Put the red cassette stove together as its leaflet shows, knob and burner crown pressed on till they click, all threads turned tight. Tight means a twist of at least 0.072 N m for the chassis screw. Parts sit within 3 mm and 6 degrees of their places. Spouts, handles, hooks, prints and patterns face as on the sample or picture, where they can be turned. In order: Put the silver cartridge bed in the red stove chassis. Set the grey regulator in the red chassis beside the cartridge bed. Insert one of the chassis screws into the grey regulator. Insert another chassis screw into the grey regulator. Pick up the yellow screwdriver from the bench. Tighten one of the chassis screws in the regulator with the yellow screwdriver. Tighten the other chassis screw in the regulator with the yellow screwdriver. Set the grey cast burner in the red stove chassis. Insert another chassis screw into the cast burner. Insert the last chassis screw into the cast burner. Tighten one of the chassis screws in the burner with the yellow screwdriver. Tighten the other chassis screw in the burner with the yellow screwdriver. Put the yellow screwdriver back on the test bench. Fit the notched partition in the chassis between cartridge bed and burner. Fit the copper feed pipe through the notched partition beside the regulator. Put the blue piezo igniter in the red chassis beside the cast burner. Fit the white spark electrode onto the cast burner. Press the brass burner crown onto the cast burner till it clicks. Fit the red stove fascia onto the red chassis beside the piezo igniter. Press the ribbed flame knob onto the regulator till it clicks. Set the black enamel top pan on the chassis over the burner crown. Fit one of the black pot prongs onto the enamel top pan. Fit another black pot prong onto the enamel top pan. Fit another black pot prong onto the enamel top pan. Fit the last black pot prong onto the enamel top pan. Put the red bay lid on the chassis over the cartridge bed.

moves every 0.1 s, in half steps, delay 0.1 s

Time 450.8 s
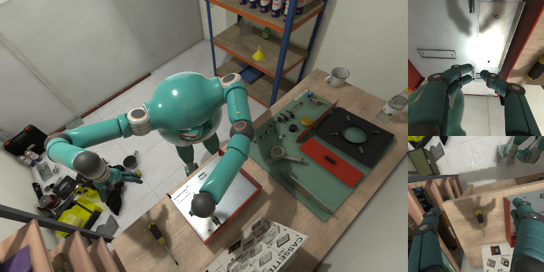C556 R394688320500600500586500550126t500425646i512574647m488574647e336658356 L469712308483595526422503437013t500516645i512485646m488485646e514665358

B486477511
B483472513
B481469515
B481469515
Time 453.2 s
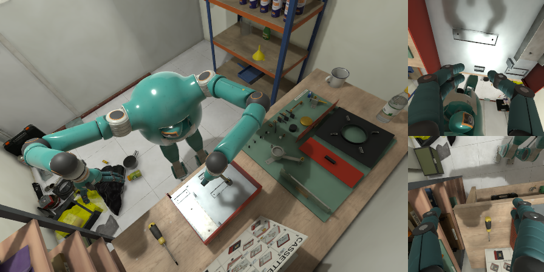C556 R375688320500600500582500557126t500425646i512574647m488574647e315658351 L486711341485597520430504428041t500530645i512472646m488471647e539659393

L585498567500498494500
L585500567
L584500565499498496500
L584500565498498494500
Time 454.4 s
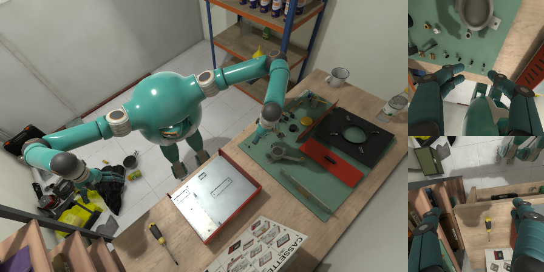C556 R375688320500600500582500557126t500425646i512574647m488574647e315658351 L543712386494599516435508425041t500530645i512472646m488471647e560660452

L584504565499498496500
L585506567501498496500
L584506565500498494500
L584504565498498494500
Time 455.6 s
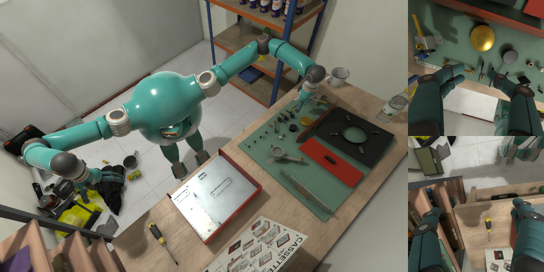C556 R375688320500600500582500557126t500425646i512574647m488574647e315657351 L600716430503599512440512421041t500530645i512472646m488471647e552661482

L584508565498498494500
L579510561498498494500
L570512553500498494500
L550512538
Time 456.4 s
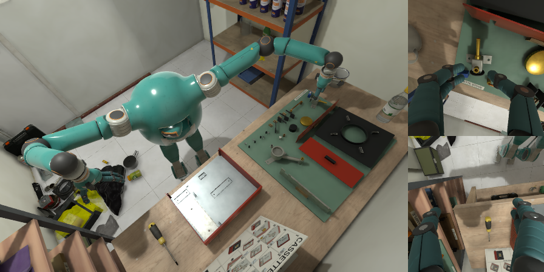C556 R375688320500600500582500557126t500425646i512574647m488574647e315657351 L624720448508599511442514420041t500530645i512472646m488471647e554662478

hold
hold
L502512499500498500500
L504526501
L504538501500498500500
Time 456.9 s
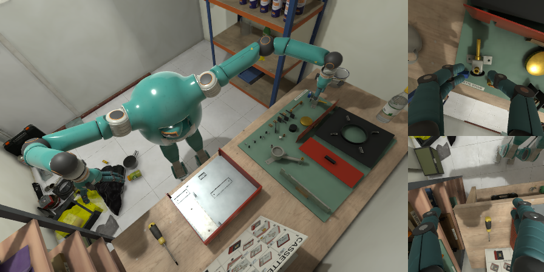C556 R375688320500600500582500557126t500425646i512574647m488574647e315657351 L624721448508599511443514419041t500530645i512472646m488471647e554662478

L502542499
L500534500
L500520500
hold
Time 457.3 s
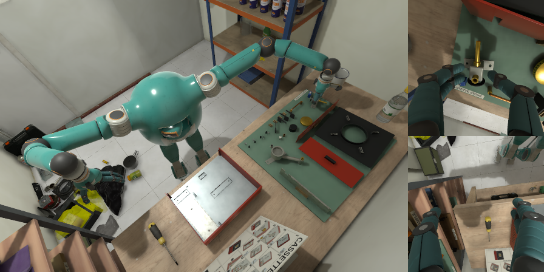C556 R375688320500600500582500557126t500425646i512574647m488574647e315657351 L625729448508599511443514419041t500530645i512472646m488471647e555662477

hold
hold
Lt500496500i500504500m500505500
hold
Lt500496500i500504500m500505500
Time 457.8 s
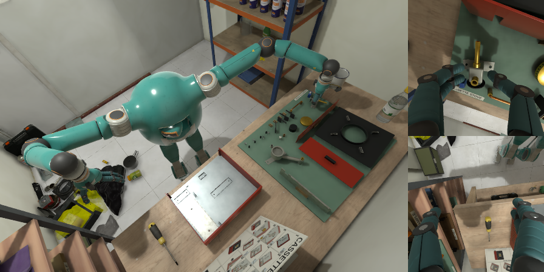C556 R375688320500600500582500557126t500425646i512574647m488574647e315657351 L625730448508599511443514419038t500528645i512473646m488473647e555662477

Lt500496500i500504500m500505500
Lt500496500i500504500m500505500
Lt500496500i500504500m500505500
Lt500496500i500504500m500505500
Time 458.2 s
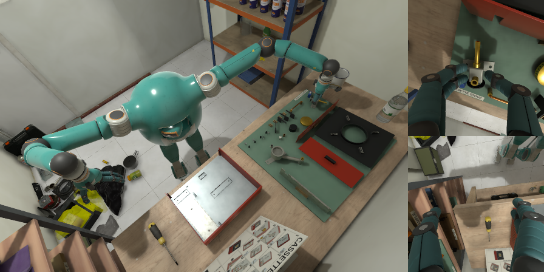C556 R375688320500600500582500557126t500425646i512574647m488574647e315657351 L625730448508599511443514419029t500524645i512477646m488479646e555662477

Lt500496500i500504500m500505500
Lt500501500i500504500m500499500
Lt500496499i500502500m500504499
Lt500486495i500509497m500512496
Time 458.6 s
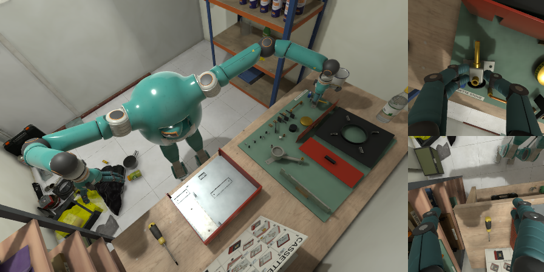C556 R375688320500600500582500557126t500425646i512574647m488574647e315657351 L625730448508599511443514419024t500522645i512481647m488481647e555662477

Lt500476490i500516494m500519493
Lt500474488i500519492m500520491
Li500520492m500521491
hold
hold
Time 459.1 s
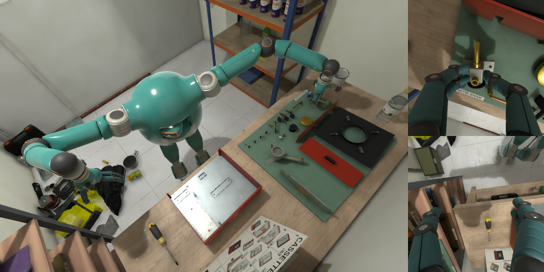C556 R375688320500600500582500557126t500425646i512574647m488574647e315657351 L625730448508599511443514419020t500519645i512482646m488483646e555662477

L500498500
L499494498
L500488500
L500482500
L500478500
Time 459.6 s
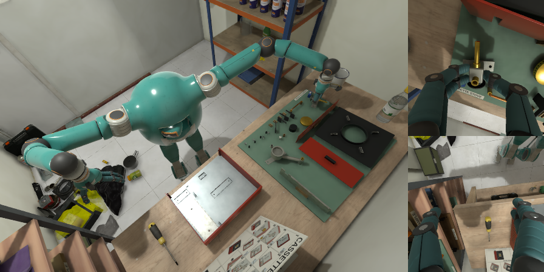C556 R375688320500600500582500557126t500425646i512574647m488574647e315657351 L624728448508599511443514419020t500519645i512482646m488483646e555662477

L497476499
L489480493500494500500
L478486484500488500500e495504512
L454482469500480500500
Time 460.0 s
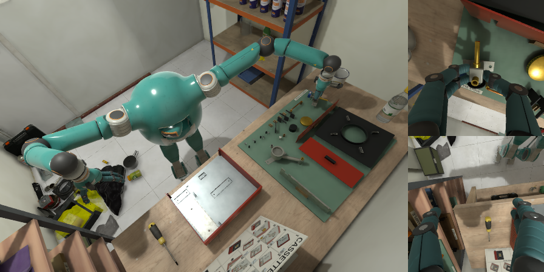C556 R375688320500600500582500557126t500425646i512574647m488574647e315657351 L622724447508599512447514416020t500519645i512482646m488483646e554662479

L434476452500470500500
L419472444500462500500
L413472440500458500500
L410472437501458502500
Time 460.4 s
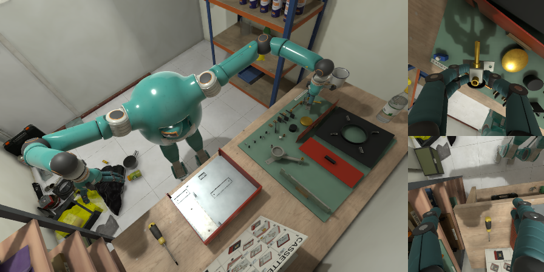C556 R375688320500600500582500557126t500425646i512574647m488574647e315657351 L605718435505599513471514405020t500519645i512482646m488483646e552661482

L410474437501458502500
L408474437501458502500
L408476437501458502500
L410478437500458500500
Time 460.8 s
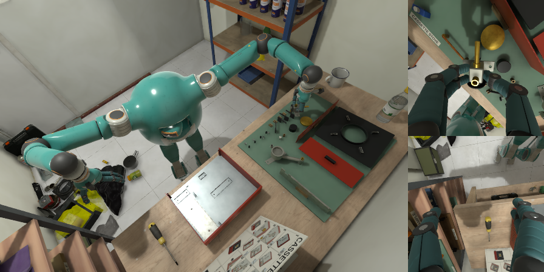C556 R375688320500600500582500557126t500425646i512574647m488574647e315657351 L585712421500599514501514401020t500519645i512482646m488483646e553660480

L410478437500456500500
L410480437499456503500
L410482437499458503500
L410484437500458500500
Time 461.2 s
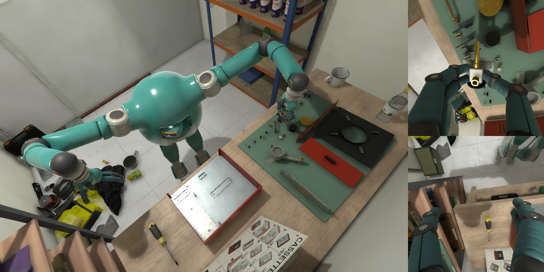C556 R375688320500600500582500557126t500425646i512574647m488574647e315657351 L565708407496599513532514406020t500519645i512482646m488483646e556660473

L411484439500458500500
L411486439501456502500
L411486439501456502500
L411488439500458500500e507488437
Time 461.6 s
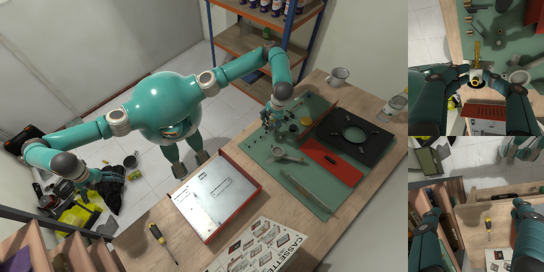C556 R375688320500600500582500557126t500425646i512574647m488574647e315657351 L545705394492599512560514421020t500519645i512482646m488483646e559660460

L411490439498458501500
L410490437498456501500
L411494439500456500500
L411494439500458500500
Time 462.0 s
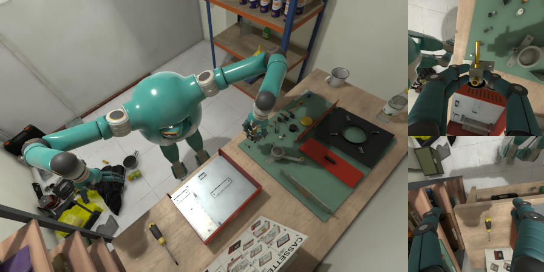C556 R375688320500600500582500557126t500425646i512574647m488574647e315658351 L528703382489599508580514441020t500519645i512482646m488483646e559657448

L411494439500458500500
L411496439500458500500
L411498439498458501500e474480420
L411500439498456501500e466476421
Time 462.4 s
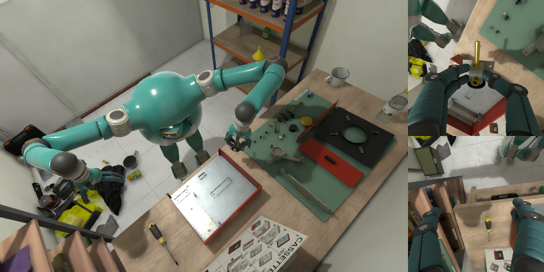C556 R375688320500600500582500557126t500425646i512574647m488574647e315658351 L508702368487599505594514469020t500519645i512482646m488483646e557655430

L411500439498456501500
L411504439500458500500
L411502439500458500500
L409506439498458501500
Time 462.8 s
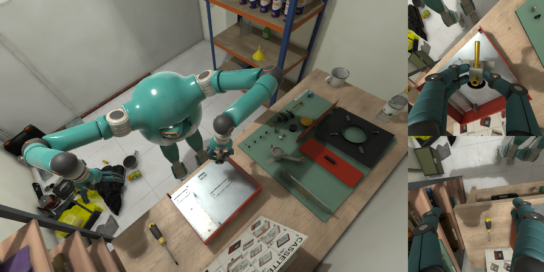C556 R375688320500600500582500557126t500425646i512574647m488574647e315658351 L485703353487599500599513504020t500519645i512482646m488483646e545650407

L409506441498458501500
L411508439498458501500e427482431
L413508440498458501500
L419508446498462501500
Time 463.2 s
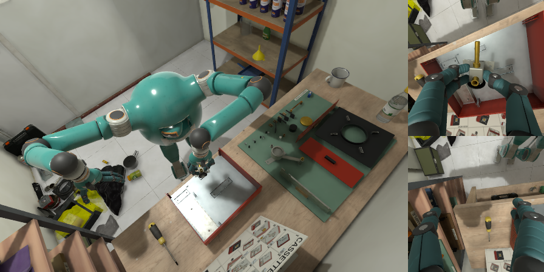C556 R375688320500600500582500557126t500425646i512574647m488574647e315658351 L468704341487599496594514531020t500519645i512482646m488483646e533647395

L425510451500466500500e419466463
L428516454500468500500e392426485
L430522453498468501500e370414496
L442538458498472501500e379444495
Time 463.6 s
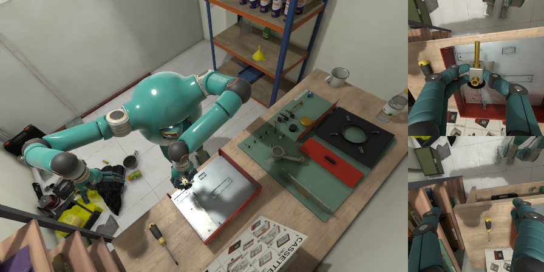C556 R375688320500600500582500557126t500425646i512574647m488574647e315658351 L449709329489599493581513557020t500519645i512482646m488483646e506634386

L463558470498480501500e413480491
L485568486498490501500e451504486
L496552495e480508490
L499532503e491508492
